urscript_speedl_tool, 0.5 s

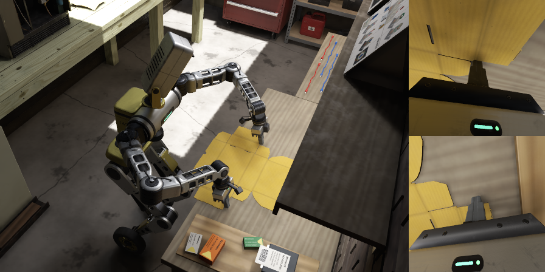R 165 1333 958, 23 97 -11, -44 0 -90, 0. L 357 1333 1349, 22 97 -11, 44 0 90, 0. Base. Camera 1347, 4 70 72, 100 -5 0

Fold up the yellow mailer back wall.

speedl(in_tool([-0.003, 0.022, -0.022, 0.00, 0.00, 0.00]), a=5) # right
rq_move(255) # right
speedl(in_tool([-0.001, -0.022, -0.022, 0.00, 0.00, 0.00]), a=5) # left
rq_move(253) # left
set_base([0.000, 0.000, 0.000])
